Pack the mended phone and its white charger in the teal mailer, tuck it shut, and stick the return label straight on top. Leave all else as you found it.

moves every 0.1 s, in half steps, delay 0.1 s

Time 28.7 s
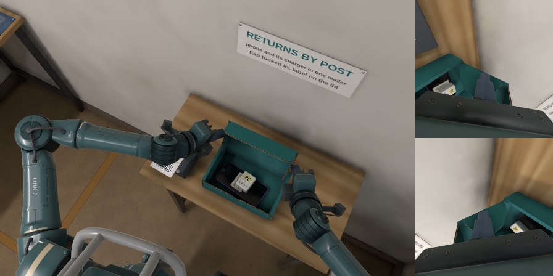C565 R546723327502560580499580440000e584685219 L497722353565560547548420535000e387682334

hold
R497506499498498501500 L502506496498504501500
R492512486494486499500 L493514481496514505500
R483520473490474499500 L483522466494526509500e474492492
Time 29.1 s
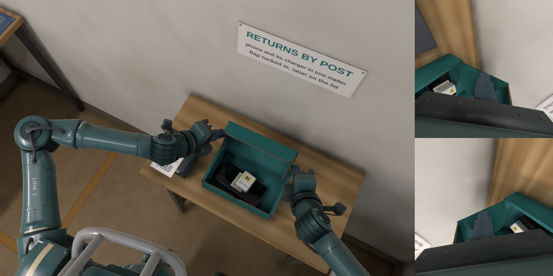C565 R546723327501560580500580440000e584686218 L497722353566560546549420534000e386682333

R479526466487468498500 L480530460495532510500e471492492
R479530466487466498500 L481532462495534510500
R480536468489466497500 L483536466495534510500
R481540469489466497500 L486538466496532512500
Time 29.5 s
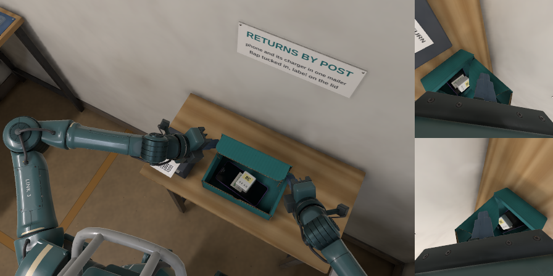C565 R542727320484566574514575436000e584687212 L493727346570565530560424525000e380681332

R483542473489470497500 L488540470496528512500
R485544476489478497500 L489542474496522509500
R487546480488488496500 L490544480496512509500
R492542484490494495500e501496506 L491542485496506509500
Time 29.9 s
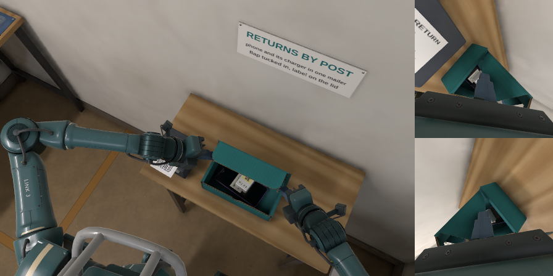C565 R539736315471571564530570435000e584690210 L490735340569571513570430513000e378683332

R496526490 L495526491499502506500
hold
hold
hold
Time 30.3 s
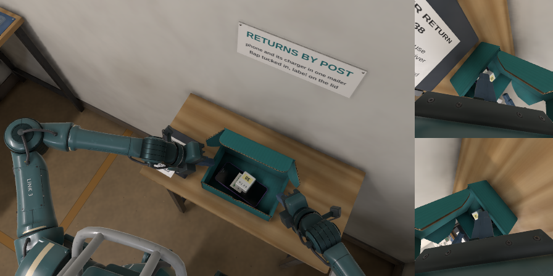C565 R538741312471574560533567433000e584690211 L489741337566574511573433512000e379684332

R521488492500504500500 L482488513501496502500
R541474486500510500500 L463474528503490501500
R549460491502520499500 L463460539503478498500e462482484
R547452504505528497500 L471454548503468498500e477474486
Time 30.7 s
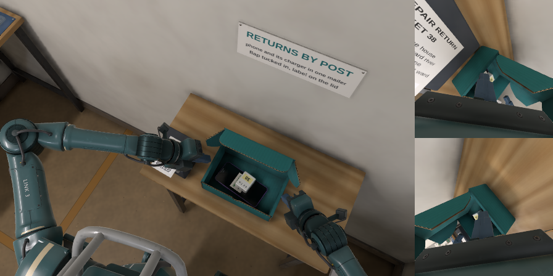C565 R542739311473574561531567432000e584691207 L485739340565574514573433514000e375683331

R546452509508532498500 L475452551505464497500e481478488
R541454513509534499500 L477450550506464494500e484482489
R532460518509534499500 L478450549506466491500e488488491
R522472524510534501500 L484454547507466489500e494488494
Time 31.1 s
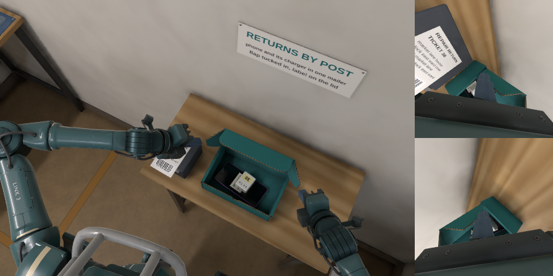C565 R552728312489571569515570430000e583691203 L479728351562572532565430530000e371679328

R512484530513532502500 L505472535507466489500
R503492536515530502500 L529488520509468488500
R499496540517530504500 L550506505508472486500
R497498537517528504500 L557518493506476487500
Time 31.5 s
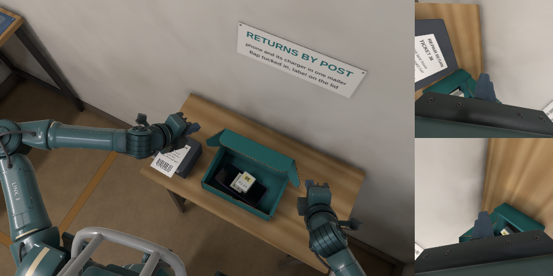C565 R555724318507565576498576435000e584688209 L480721358557564551550423541000e374677329

R496500521511516503500 L538514493504486491500
R497500507
L500498500
R500500500
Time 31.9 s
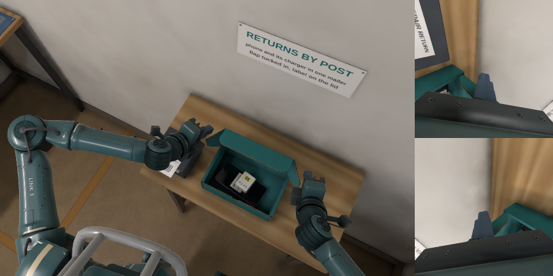C565 R555724324516559579489581442000e584687215 L488724357555559559540419544000e384680333

R500500500 L502500499
R491500496 L505498490
R482498494 L510496482
R482498494e499490506 L510498482
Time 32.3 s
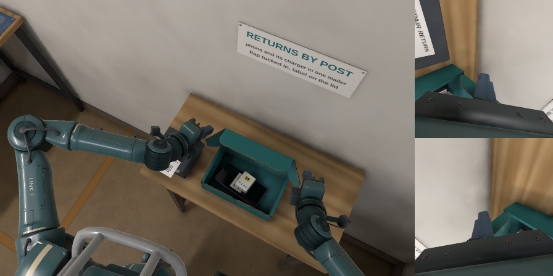C565 R554724323516559579489581442000e584687215 L488724357555559559540419543000e384680333

R483500496500502500500 L507500484500498500500
R482500494500506500500 L505500485500494500500
R482500494500512500500 L506500482500490500500
R479500496500518500500 L509500480500482500500e537486503
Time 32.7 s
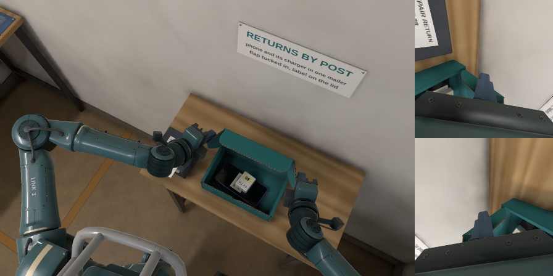C565 R550724322517559579488581442000e584685217 L490723353554559560539419544000e387679333

R477500500501518502500 L512500481500480500500
R477498505500504500500 L516498483500494500500
R478498506500486500500 L519498486500512500500
R486498508500474500500 L516498495500526500500
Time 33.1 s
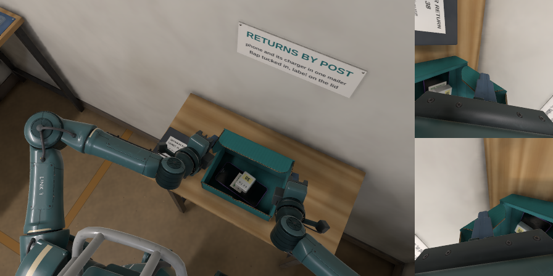C565 R545724322525559577482581444000e583682225 L493723349548559565534419548000e395677334

R495500510498468501500 L513500502498534501500
R499502510500464500500 L509502504500536500500
R499502510502466499500 L509502504502532499500
R500502507500480500500 L507502503500520500500
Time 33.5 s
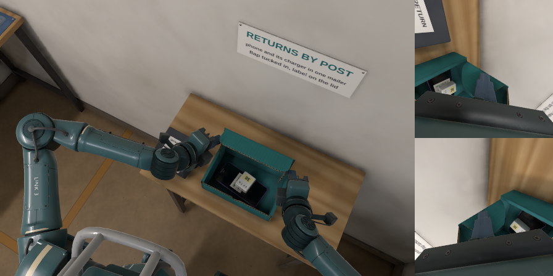C565 R544723324507559580495581441000e584685219 L495723349561559553544419539000e389679333

R500502504500492500500
hold
L503504498500502500500
hold
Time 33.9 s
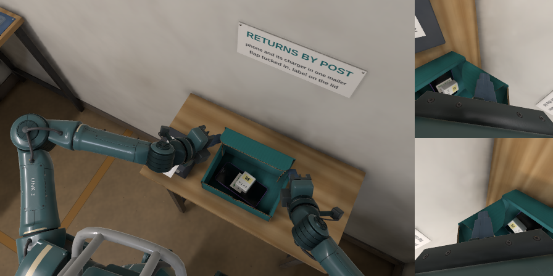C565 R544723325500559581500581441000e584686216 L496723350565559548547419535000e386679333

hold
R496508493496492500500 L498508492498510504500
R491514485493484500500 L493514485494520506500
R490518480490480499500 L491518482495522508500
R491516482490480499500 L491518485495520508500
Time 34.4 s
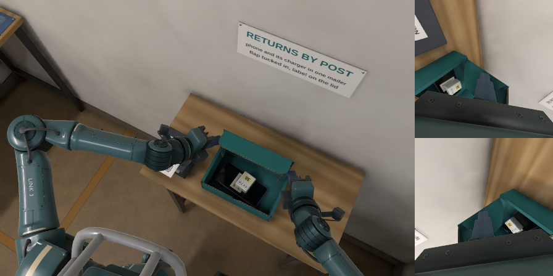C565 R544724324497560580503580440000e584686214 L495723349567560544550420533000e384679332

R494512490496486500500 L494514490496514505500
hold
L502504499
hold
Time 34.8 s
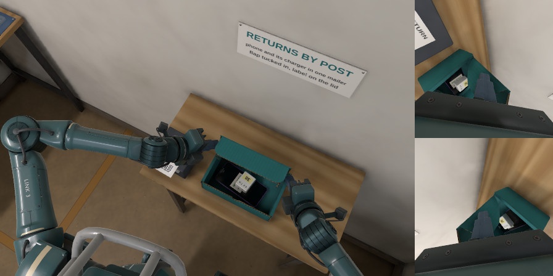C565 R542726320488563577510578438000e584687212 L493726346569563535556422528000e381679332

R496506498497498499500 L501504497498502501500
R491514485494490499500 L493514485498508504500e495492496
R484524474492482498500e499502484 L487522471498516508500
R484530470490478499500e497502488 L485530467496522509500
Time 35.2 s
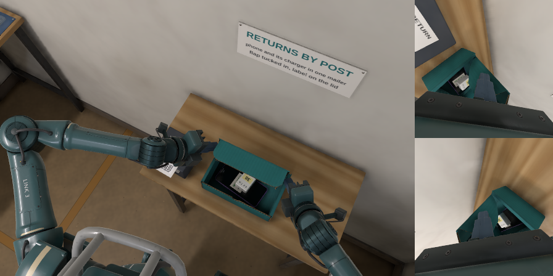C565 R541728318485565574514576436000e584688211 L492727344570565531559424527000e380678331

R485534472489478497500 L486534469496524509500
R487538475491480496500 L488540472496522509500
R489540479491484496500 L488542477496516509500
R490540483489492497500 L491542482497508511500
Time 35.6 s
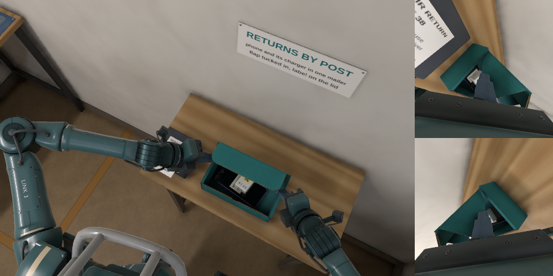C565 R538735312475570567525571434000e584689208 L489735338569570519568428518000e378678331

R492538486491498496500 L493538485497502511500
R498524492 L495524491
R501508497
hold
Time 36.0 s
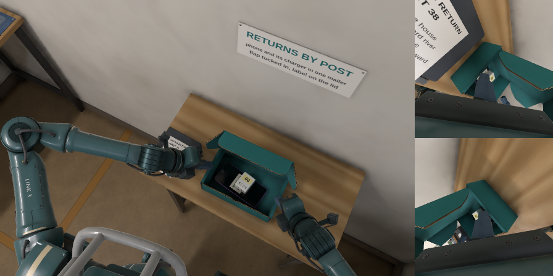C565 R536741310475574562528567432000e584690209 L488741335565574516572433517000e380680331

hold
R527476498498498501500 L487470513498506501500
R554450493497494499500 L471438525498514501500
R566436492499488498500 L462418530500518500500
R567434499499482498500 L462414533500520500500
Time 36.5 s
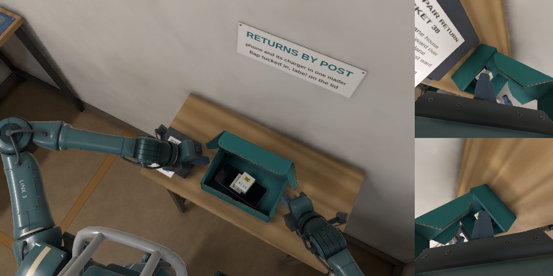C565 R542736309474574561529567432000e583690205 L485734338566574512573433514000e375677329

R550442516498474501500 L474422537500524500500
R527456533499466503500 L490436541499530498500
R505470546502464503500 L519468542498534497500
R494478551504462502500e501468570 L546496540500538496500
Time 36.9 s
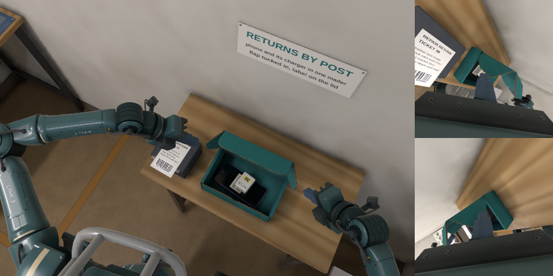C565 R553723312461574555541567438000e583688207 L479717346567574500574433501000e369678327

R487484551507464503500e497474572 L557514535500536493500
R486486546508468505500e495486569 L555516532501532490500
R492490529505480504500e496494543 L533512520501518494500
hold
